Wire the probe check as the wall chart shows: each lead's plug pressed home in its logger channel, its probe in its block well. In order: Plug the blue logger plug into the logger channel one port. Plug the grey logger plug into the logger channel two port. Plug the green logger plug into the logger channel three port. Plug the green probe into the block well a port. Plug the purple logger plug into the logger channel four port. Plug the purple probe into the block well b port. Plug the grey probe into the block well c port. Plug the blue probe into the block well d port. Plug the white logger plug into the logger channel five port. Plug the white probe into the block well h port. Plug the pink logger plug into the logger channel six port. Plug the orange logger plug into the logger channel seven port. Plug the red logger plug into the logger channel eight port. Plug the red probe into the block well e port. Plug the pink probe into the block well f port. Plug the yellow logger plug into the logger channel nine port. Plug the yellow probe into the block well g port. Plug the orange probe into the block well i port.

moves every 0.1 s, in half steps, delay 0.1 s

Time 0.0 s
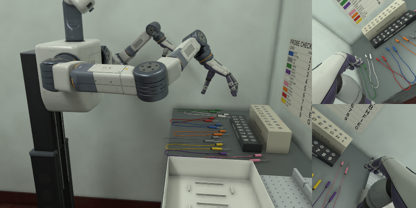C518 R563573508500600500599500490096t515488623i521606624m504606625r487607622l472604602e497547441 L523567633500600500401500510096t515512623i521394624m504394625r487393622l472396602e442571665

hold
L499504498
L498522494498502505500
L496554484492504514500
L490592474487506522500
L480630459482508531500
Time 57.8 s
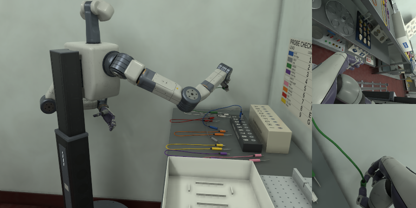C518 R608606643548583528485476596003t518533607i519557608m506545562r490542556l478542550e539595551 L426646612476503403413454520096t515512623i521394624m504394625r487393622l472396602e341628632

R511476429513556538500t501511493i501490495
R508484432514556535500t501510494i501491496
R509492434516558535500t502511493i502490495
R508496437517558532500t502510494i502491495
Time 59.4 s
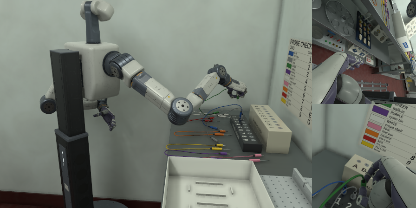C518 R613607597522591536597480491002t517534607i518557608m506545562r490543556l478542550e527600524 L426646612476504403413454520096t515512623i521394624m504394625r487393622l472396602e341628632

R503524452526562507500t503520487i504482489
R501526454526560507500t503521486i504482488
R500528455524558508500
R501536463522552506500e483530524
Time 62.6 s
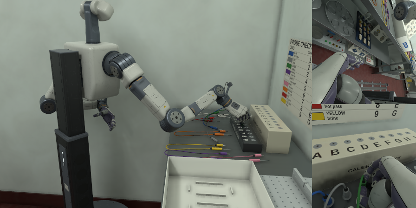C518 R621635590541584535570495428002t518534606i520557608m506545563r490543555l478542551e520617540 L426646612476504403413454520096t515512623i521394624m504394625r487393622l472396602e341628632

Rt502518489i501484490
Rt502519487i502482488
Rt502520487
Ri504481488
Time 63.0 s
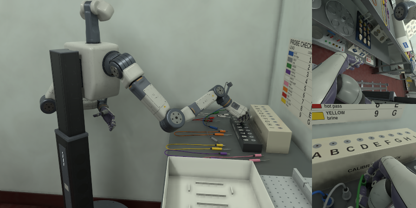C518 R621635590541584535570495428002t519534606i519557608m506545563r490543556l478542551e520617540 L426646612476504403413454520096t515512623i521394624m504394625r487393622l472396602e341628632

hold
R501510502t501519488i504480486
R501514502
R501520502
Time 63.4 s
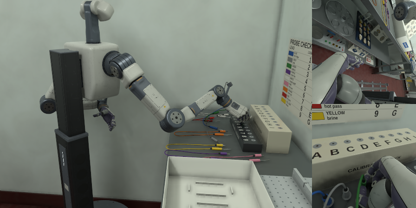C518 R621636590541584535570495428002t519534606i518557609m506545563r490543556l478542551e520617540 L426646612476504403413454520096t515512623i521394624m504394625r487393622l472396602e341628632

R500520500
R500526500
R500530500
R501532502
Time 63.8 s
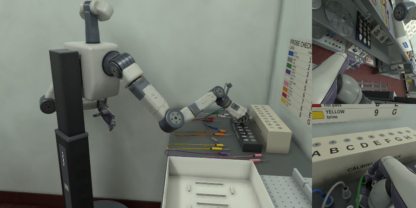C518 R621637589542584535570495428002t519534606i519557608m506545563r490543556l478542551e520618540 L426646612476504403413455520096t515512623i521394624m504394625r487393622l472396602e341628632

hold
hold
hold
R501508502t500515492i503485490
R501500502t500505497i501494497
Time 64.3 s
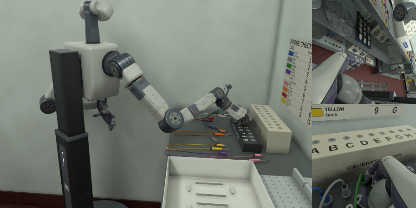C518 R621638589542584535569495428002t519534606i519557608m506545563r490543556l478542551e519618540 L426646612476504403413455520096t515512623i521394624m504394625r487393622l472396602e341628632

Rt500499500i500501500
R501498502t500496501i499503500
Rt500494501i499505500
Rt499492501i499509499m500499505r500498504l500498504
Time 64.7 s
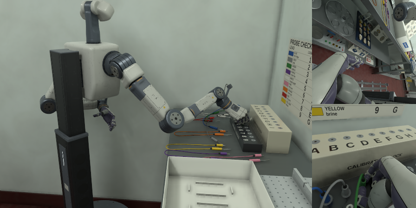C518 R621638590541584535570496428005t519532606i518559608m506545563r490543556l478542551e519618541 L426646612476504403413454520096t515512623i521394624m504394625r487393622l472396602e341628632

Rt499497500i500507500m500499506r500499504l500499503
Ri500503500m500500506r500498507l501498506
Rt499502499m500500506
R499494498m500500505r500500504l500500503
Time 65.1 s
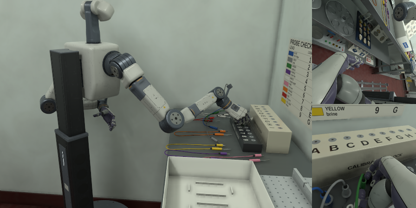C518 R621638590541584535570496428013t518527607i518566608m506544569r490541561l478539556e519618541 L426646612476504403413454520096t515512623i521394624m504394625r487393622l472396602e341628632

R496486495t499501500m500499504r500500502l500500502
R491470493498498501500m500500502r500500502
R484454491496494501500
R480438497493484503500r500500502l501500501
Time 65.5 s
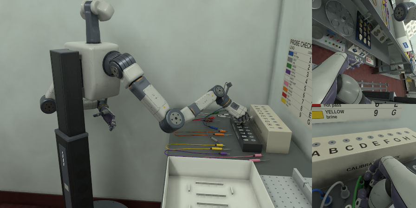C518 R620634589541585534570495429011t517528607i518565608m506543574r490541565l478539559e519618540 L426646612476503403413454520096t515512623i521394624m504394625r487393622l472396602e341628632

R478432504488472507500e519466467
R483430517482460509500
R488432530477448511500
R490436540475442514500
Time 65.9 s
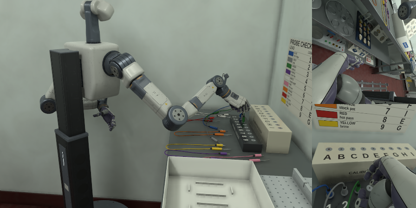C518 R616622590530589533583493445011t517529607i518565608m506544574r490541566l479539559e523612534 L426646612476504403413454520096t515512623i521394624m504394625r487393622l472396602e341628632

R491440544474438515500
R490446545475438512500
R490452545475436508500
R488460546476434505500
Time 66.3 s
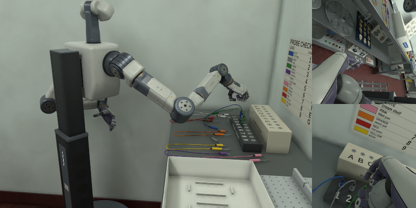C518 R613611598510596525598494483011t517529607i518565608m506544574r490541566l479539559e531603535 L426646612476503403413454520096t515512623i521394624m504394625r487393622l472396602e341628632

R489466547477434502500
R487474548478434500500
R487476548480434499500
R484482547481434497500
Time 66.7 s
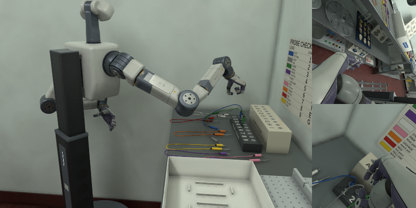C518 R610605607501599512596496527011t517529607i518565608m506544574r490541566l479539559e536596538 L426646612476503403413454520096t515512623i521394624m504394625r487393622l472396602e341628632

R484484547483434494500
R483490550486434491500
R483494550487434488500
R483500550488434485500
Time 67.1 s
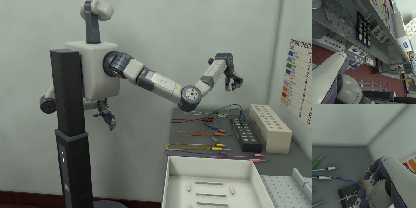C518 R607602616502600502575497566011t517529607i518565608m506544574r490541566l479539559e539592543 L426646612476504403413454520096t515512623i521394624m504394625r487393622l472396602e341628632

R482502548490434485500
R480506549492434484500
R478512549494434479500
R478518549497436475500
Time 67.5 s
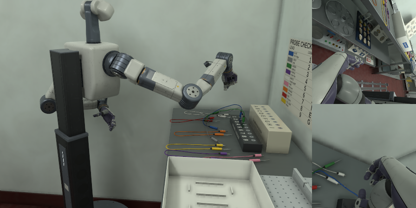C518 R604603625513599498540496592011t517529607i518565608m506544574r490541566l479539559e541591548 L426646612476504403413454520096t515512623i521394624m504394625r487393622l472396602e341628632

R478524549499436475500
R478532549500436472500
R478542549501438470500
R478556549502440467500
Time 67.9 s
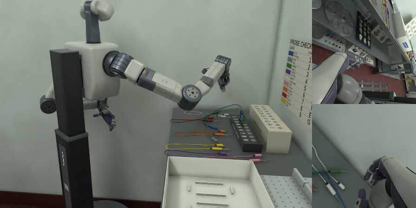C518 R600607635530595506497494600011t517529607i518565608m506544574r490541566l479539559e540593551 L426646612476504403413454520096t515512623i521394624m504394625r487393622l472396602e341628632

R478570549506442466500
R478584549508444465500
R480592547510448464500
R484592541508456467500
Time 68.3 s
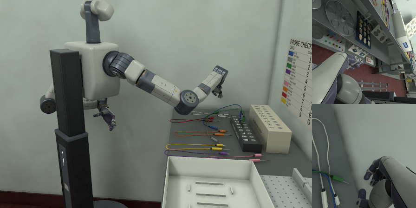C518 R596621645545586524460496591011t517529607i518565608m506544574r490541566l479539559e537599553 L426646612476504403413454520096t515512623i521394624m504394625r487393622l472396602e341628632

R486584531507466474500
R491566521504476483500
R495548510
R498526505501494497500
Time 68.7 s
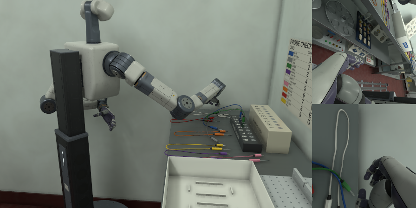C518 R594636651551577538441500581011t517529607i518565608m506544574r490541566l479539559e532606555 L426646612476504403413454520096t515512623i521394624m504394625r487393622l472396602e341628632

hold
hold
hold
R510512505
R521526511
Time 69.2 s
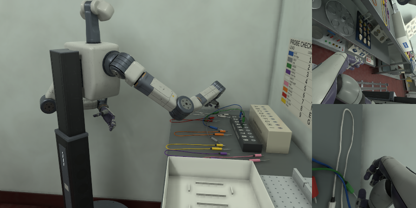C518 R594638651551577539440500580011t517529607i518565608m506544574r490541566l479539559e532608556 L426646612476504403413454520096t515512623i521394624m504394625r487393622l472396602e341628632

R527534515
R526534516
R516532509
R508530503
